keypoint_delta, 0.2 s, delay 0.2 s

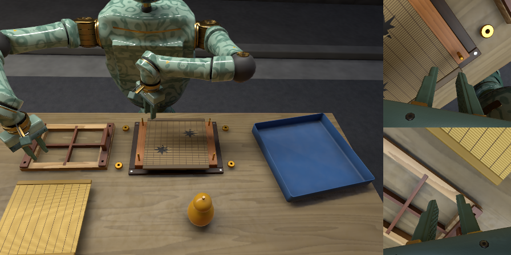R -459 699 470, 7 100 -5, -61 0 -79, 28. L -120 697 663, -7 100 -5, -66 0 75, 28. Base. Camera 800, 4 76 65, 100 -5 0

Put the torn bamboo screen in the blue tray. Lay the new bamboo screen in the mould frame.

R538504445473501517511501500 L564506520527501520492501501 B500500500
